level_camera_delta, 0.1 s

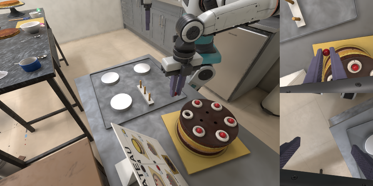R 43 327 1000, 0 100 0, -8 0 -100, 128. L 131 400 390, 0 100 1, 97 -1 26, 17. Base. Camera 545, -3 71 70, 100 5 0

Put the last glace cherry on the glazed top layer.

R500500500500500500500 L520489445499500500495 B500500500
